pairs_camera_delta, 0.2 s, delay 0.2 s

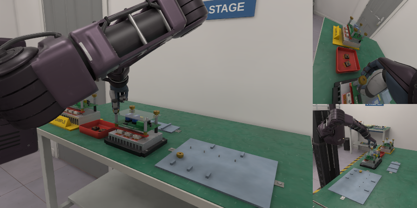R -148 20 735, -2 97 23, -17 -23 96, 23, tips 13 21 104, 19 57 105, 5 57 105, -8 34 50, -18 33 46. Base. Camera 324, 2 -97 -24

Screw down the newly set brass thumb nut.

position x=+0 y=-1 z=+2 rotation rx=+1.3 ry=-34.1 rz=-7.9 grip=+1 thumb thumb_x=+0 thumb_y=+0 thumb_z=+0 index index_x=+0 index_y=+1 index_z=+0 middle middle_x=+1 middle_y=+1 middle_z=+0 ring ring_x=+0 ring_y=-1 ring_z=+4 little little_x=+1 little_y=-1 little_z=+3 | base forward=+0 left=+0 turn_left=+0.0
